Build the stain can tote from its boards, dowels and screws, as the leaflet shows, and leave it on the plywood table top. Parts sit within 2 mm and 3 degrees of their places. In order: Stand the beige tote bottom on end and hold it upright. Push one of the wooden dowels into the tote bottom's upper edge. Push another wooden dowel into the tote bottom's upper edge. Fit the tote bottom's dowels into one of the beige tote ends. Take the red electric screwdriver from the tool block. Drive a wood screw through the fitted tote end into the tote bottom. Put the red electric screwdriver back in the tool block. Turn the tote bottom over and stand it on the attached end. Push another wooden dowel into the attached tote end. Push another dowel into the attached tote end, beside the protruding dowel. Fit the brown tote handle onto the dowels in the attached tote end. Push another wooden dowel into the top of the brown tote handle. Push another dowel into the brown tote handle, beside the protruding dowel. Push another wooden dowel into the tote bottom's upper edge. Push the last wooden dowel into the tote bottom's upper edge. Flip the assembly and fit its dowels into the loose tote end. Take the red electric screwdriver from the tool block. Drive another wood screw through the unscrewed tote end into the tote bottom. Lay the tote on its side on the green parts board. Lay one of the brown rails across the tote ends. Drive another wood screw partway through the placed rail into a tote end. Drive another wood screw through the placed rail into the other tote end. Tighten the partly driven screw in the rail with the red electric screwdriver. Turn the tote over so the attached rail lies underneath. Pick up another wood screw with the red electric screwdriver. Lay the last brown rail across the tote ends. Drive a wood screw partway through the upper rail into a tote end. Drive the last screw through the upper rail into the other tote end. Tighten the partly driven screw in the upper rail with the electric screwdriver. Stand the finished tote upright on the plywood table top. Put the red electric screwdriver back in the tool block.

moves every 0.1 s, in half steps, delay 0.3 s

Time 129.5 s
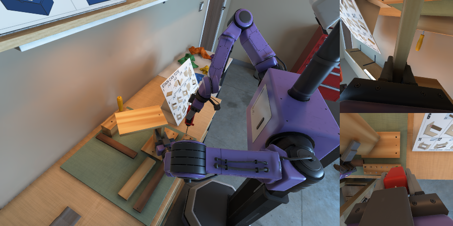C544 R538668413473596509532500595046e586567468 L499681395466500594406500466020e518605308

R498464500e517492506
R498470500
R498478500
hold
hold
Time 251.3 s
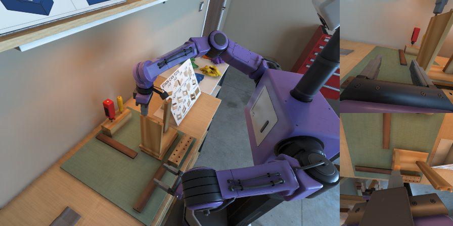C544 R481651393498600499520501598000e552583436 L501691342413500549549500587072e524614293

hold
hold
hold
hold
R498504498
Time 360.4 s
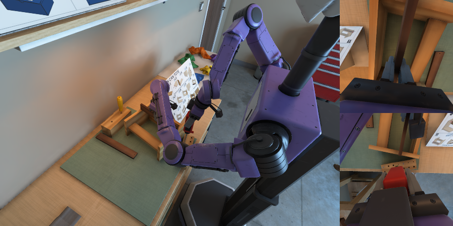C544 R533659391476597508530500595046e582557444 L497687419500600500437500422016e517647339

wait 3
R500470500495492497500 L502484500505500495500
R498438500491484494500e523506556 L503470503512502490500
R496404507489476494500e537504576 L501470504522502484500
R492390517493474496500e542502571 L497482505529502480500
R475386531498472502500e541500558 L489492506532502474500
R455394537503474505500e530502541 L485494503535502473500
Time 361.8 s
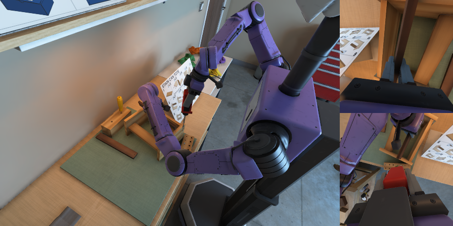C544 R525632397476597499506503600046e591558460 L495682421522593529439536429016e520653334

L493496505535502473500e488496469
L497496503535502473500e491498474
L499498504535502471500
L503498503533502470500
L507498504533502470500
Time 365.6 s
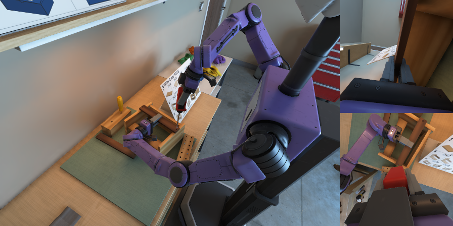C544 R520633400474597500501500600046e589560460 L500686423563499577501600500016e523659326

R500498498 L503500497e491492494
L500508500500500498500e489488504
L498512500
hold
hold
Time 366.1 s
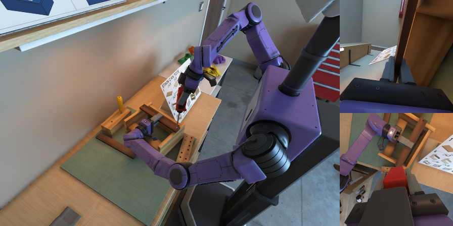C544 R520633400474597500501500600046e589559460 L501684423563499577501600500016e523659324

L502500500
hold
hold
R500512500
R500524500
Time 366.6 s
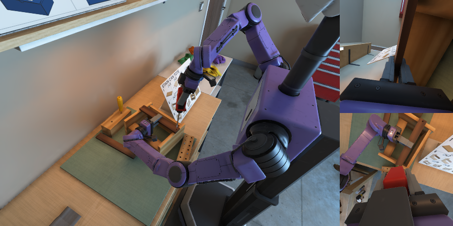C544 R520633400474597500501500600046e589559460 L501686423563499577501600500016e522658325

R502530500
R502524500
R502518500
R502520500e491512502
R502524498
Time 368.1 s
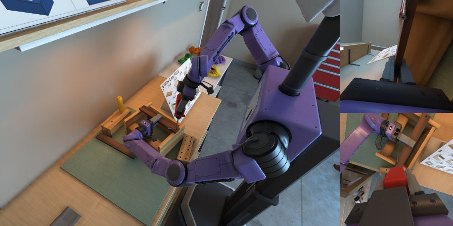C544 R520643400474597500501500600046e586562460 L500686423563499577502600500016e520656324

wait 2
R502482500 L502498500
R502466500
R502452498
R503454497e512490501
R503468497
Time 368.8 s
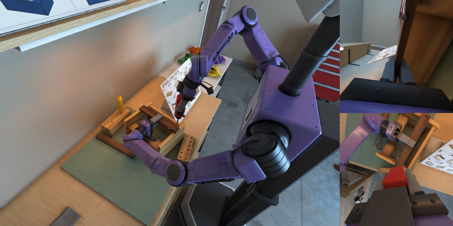C544 R520643400474597500501500600046e586562460 L500686423563499577501600500016e520656324

hold
hold
hold
hold
R502496498 L502498500500502500500
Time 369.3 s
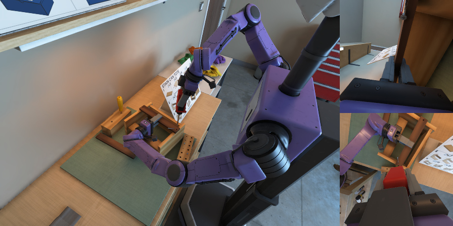C544 R520635400474597500501500600046e588560460 L501686423563499577501600500016e520656324

hold
L502502502498504498500
L500506502
L500510502
L498510500500500500500
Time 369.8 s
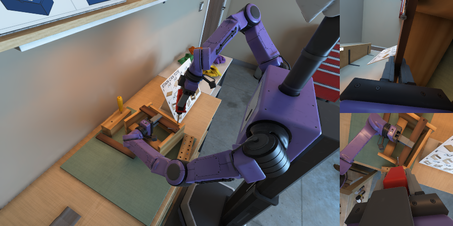C544 R520635399474597500501500600046e588560460 L500686423564499577501600500016e520656325

L500508500
hold
hold
hold
R504494499500498500500
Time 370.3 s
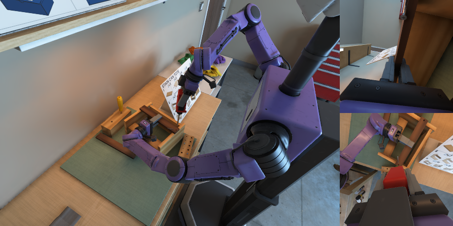C544 R521635399474597500501500600046e588560460 L500687424565498576501600501016e520655327

R513494497500494500500
R528522492500488500500
R543558489500484500500e499514516
R554588489500480500500e492524519
R555596491500480500500e486528517
R550598495500480498500e483530513
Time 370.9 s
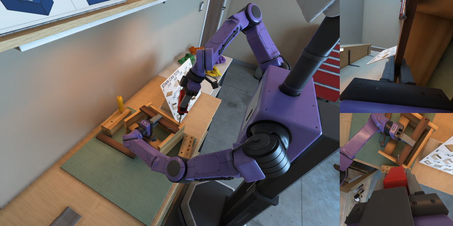C544 R523637398474596499497500600046e589560461 L500687424565498576502600501016e520655327

R544598497500484498500e477532509
R529590498498488498500
R515576499
R504548501
hold
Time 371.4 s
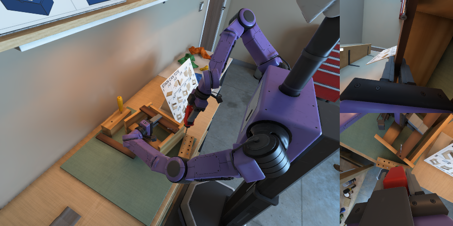C544 R534658397474597496483500599046e586566464 L500687424565498576502600501016e520656327

R500504502
hold
hold
hold
hold
R498498502
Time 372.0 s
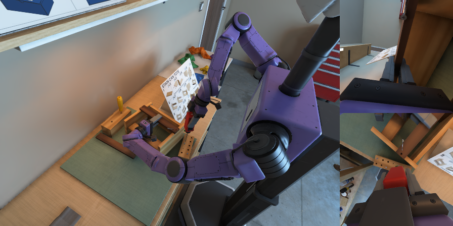C544 R535666397475597495481500598046e582570463 L500687424565498576502600501016e520656327

R496498501
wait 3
L500502500498500500524
R500494500 L498498498
R500468502 L484494480
R500434508500504500500e530476511 L468496460
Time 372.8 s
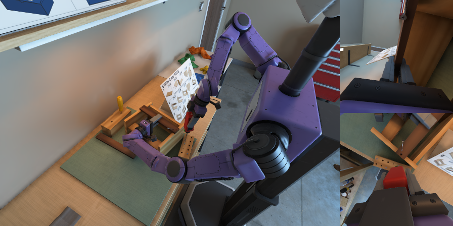C544 R535666397475597495481500598046e582570463 L500687424565498576502600501016e520656327

R496404528502512502500e552466524 L460496446
R493392552502518500500 L465492445503504505500
R486400581500526500500 L484484450507510516500
R483418605500530500500 L503476456513518525500
R480446622500534500500e571500550 L520470463516524532500
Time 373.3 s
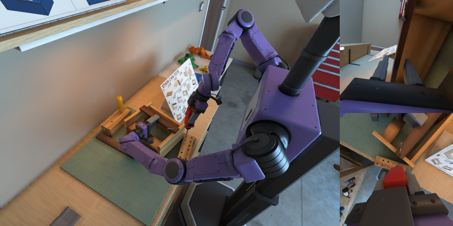C544 R535658398475597495484500599046e587566465 L496686418564499576502600500040e518654325

R480468629500536500500e561512548 L524470466517524534500
R480490620500536500500e547516539 L523474470519524537500
R484504601502534500500e533512526 L520478472519524537500
R490508563502522500500 L520478474519526537500
R496504530502512500500 L518478475517526536500
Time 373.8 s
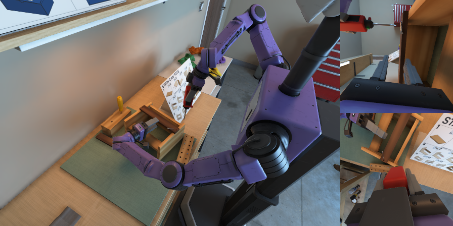C544 R531642420474597501505501600046e602563475 L496681409573505568485598509040e515651319

L518482475517526536500
L515482479517524536500
L515486479517524536500
L514484483517524534500
L514486483517526534500
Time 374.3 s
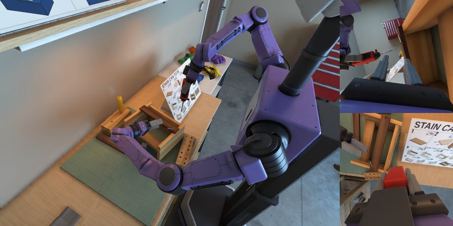C544 R529643433475597505521500598046e607565479 L500677403581518556461588527040e512646314

L512486484517526536500
L510486484517524536500
L509488486517524536500
L509490486517524536500
L509488488519524537500
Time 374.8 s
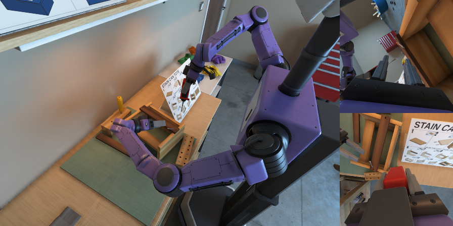C544 R529643433475597505521500598046e607565479 L503674399583534544447571546040e509641311

L509490488517524536500
L508490490517524534500
L506490489517526534500
L506490489517526536500
L504490491517524536500
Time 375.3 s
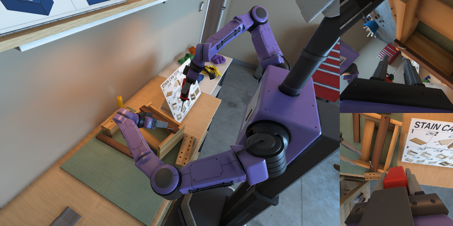C544 R529643433475597505521500598046e607565479 L505672397578552535440548564040e507636307

L506492493517524536500e500488482
L504492493519524537500
L506492493519524537500
L503492495517524536500
L503492495517524534500
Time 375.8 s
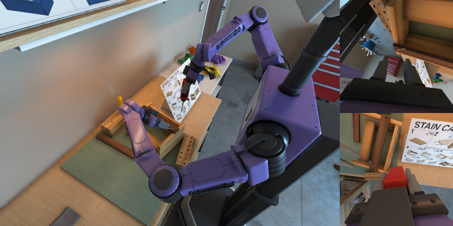C544 R529643433475597505521500598046e607565479 L506670395568568529443522579040e506632303

L503492497517524534500
L503494497517524536500
L502496498517524536500
L502498500517524536500
L502498500517524534500
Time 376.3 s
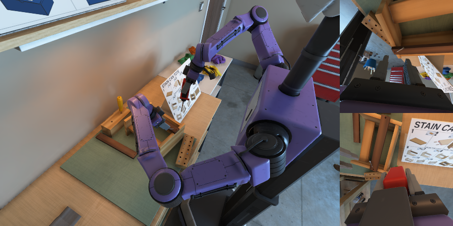C544 R529643433475597505521500598046e607565479 L507668393552580528456497590040e506629299

L502500502517524536500
L501502504519524537500
L503504507519524537500
L502508509519524535500
L502514511517524534500e507510485
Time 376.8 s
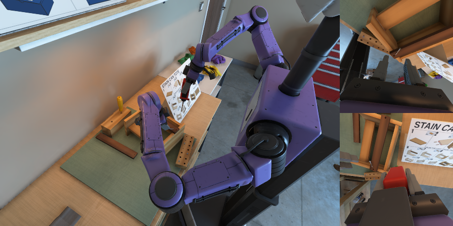C544 R529643433475597505521500598046e607565479 L507668393534589531477476594040e507627295

L501524515517524534500
L502532519515522534500
L503542523512516527500
L505548524509510516500
L504536517
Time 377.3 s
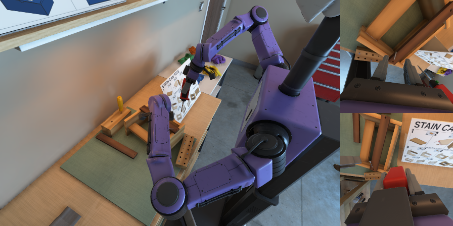C544 R529643433475597505521500598046e607565479 L507670396516591538503461592040e508628291

L502518509502502502500
hold
hold
hold
hold
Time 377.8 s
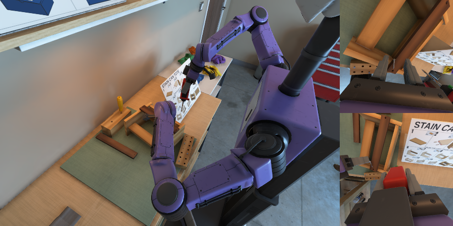C544 R529643433474597505521500598046e607565479 L508678400508590543516457589040e509631292

hold
R502496498
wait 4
L500500500500500500480
hold
hold
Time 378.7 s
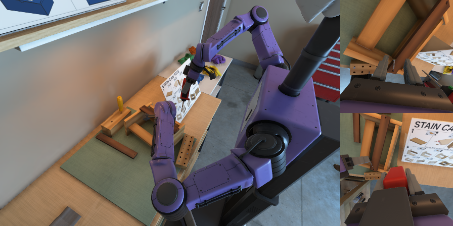C544 R529643433474597505521500598046e607565479 L508678400508590543516457589040e509631293

hold
L502502500502498500500
L504512501511494498500
L505524503521488498500
L507530504523486497500
L507530506521486496500
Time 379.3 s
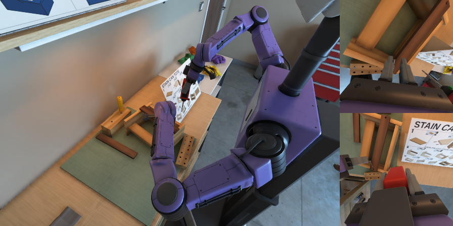C544 R529643433474597505521500598046e607565479 L508678400508590543516457589020e509631292

L505526507
L504524511506496499500
hold
hold
L500500502
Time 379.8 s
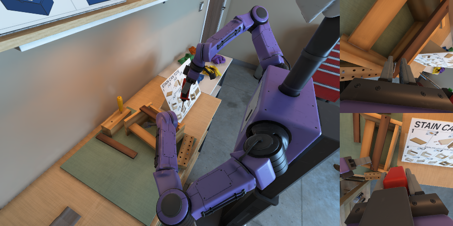C544 R529643433475597505521500598046e607565479 L509684401505583555507445583020e513636287

hold
hold
L500500500502500500480
hold
hold
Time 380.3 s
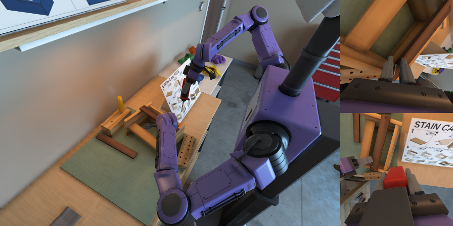C544 R529643433474597505521500598046e607565479 L509686402505583556507444583020e513637288

hold
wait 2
L500476498
L502454500502502502500
L502448502511510506500
L505464503520520511500
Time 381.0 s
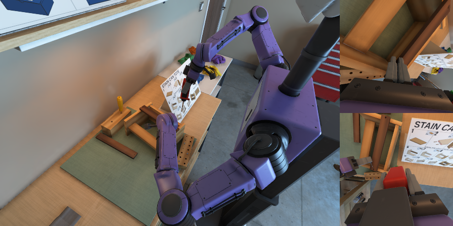C544 R529643433474597505521500598046e607565479 L509686402505582557507443582006e513637287

L505480505528528512500
L507486506532530515500e521508468
L505488505533530515500e523510470
L507488504533530515500
L507488504532530515500
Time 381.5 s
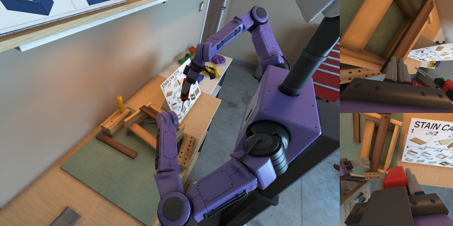C544 R529643433474597505521500598046e607565479 L510678403507577563518437575006e514634284

L509490504532530515500
L510490502532530515500
L510490502533530515500
L510490502533530515500
L512490503533530515500
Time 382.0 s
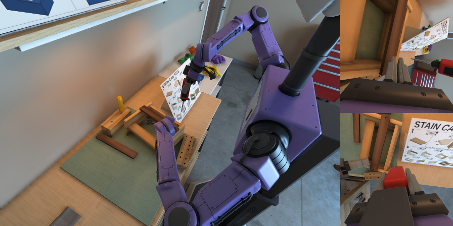C544 R529643433475597505521500598046e607565479 L511676404515562577541425552006e518636279

L512490503533530515500
L512490501532532515500
L512490501532532515500
L511490498532532515500
L513490499533530515500
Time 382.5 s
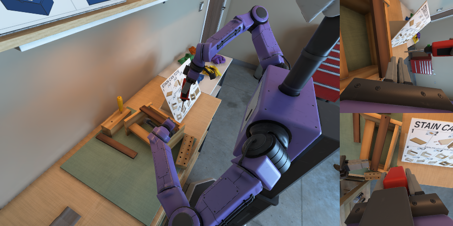C544 R529643433475597505521500598046e607565479 L513673404527544586558421522006e521639277

L513492499533530515500e502522519
L513492499533530515500
L513492499531530517500
L513494497531530517500
L513494497532530515500
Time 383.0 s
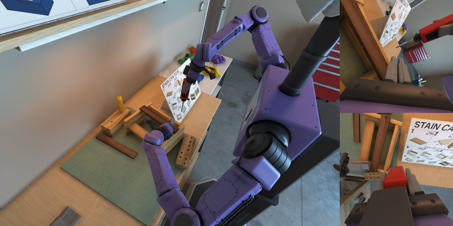C544 R529643433475597505521500598046e607565479 L516672404543527586568427489006e523646280

L511494496532532515500
L511494496533532515500
L511494496533532515500
L511496494532530515500
L513496495532530515500
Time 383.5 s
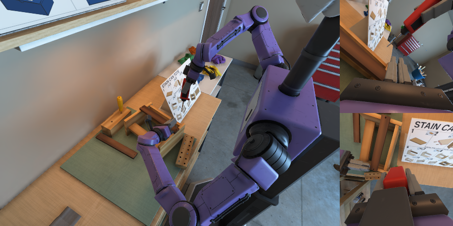C544 R529643433474597505521500598046e607565479 L518670403560513579569442457006e522650286

L514496493531530517500
L511498494532530515500
L510498494532530515500
L510500494532532515500
L510502494531532517500
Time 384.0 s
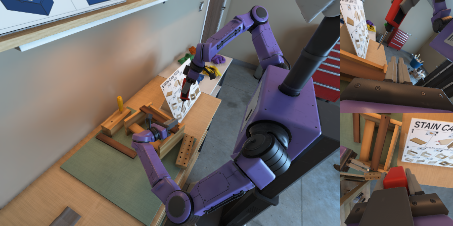C544 R529643433474597505521500598046e607565479 L521669402576504565562464430006e520652295

L508504493532530515500
L508508493528528514500
L505518495520520511500
L503528497513512507500
L502526498
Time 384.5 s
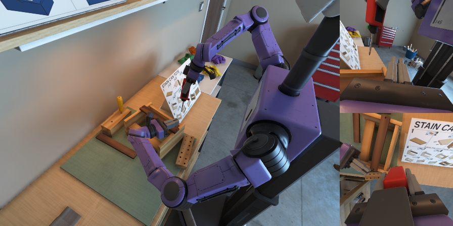C544 R529643433475597505521500598046e607565479 L523670401589500546546490412006e516651305

hold
hold
hold
hold
L498500500
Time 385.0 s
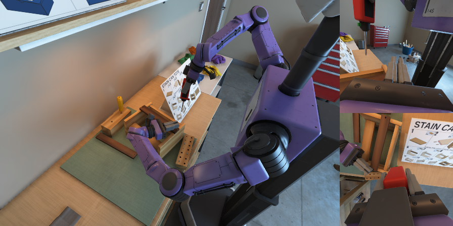C544 R529643433475597505521500598046e607565479 L523674400593500538538501407006e515651311

L496502499
L498504500
L500506498
L500508498
L500510498
L500510500
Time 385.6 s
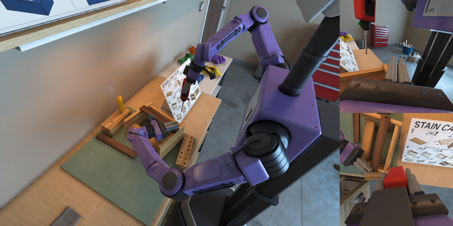C544 R529643433475597505521500598046e607565479 L523674400592500538538501408006e515651311

L502512500
L502514500
L502518500
L500518500
hold
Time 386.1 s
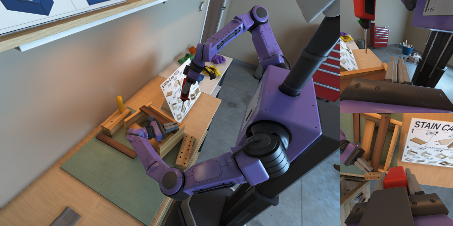C544 R529643433474597505521500598046e607565479 L523675400593499538538501407006e515651312

hold
hold
L498512498
L498504498
L497498497
L497492497
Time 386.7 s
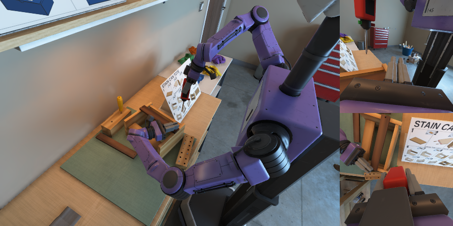C544 R529643433474597505521500598046e607565479 L523675401593498538538501407006e515651313

hold
hold
hold
L502498500
hold
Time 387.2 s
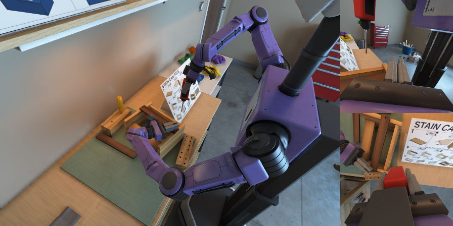C544 R529643433475597505521500598046e607565479 L523675400592500538538501408006e515651311

hold
hold
L500498498
L502496500507500495500
L502498500512500492500
L502500500512500492500
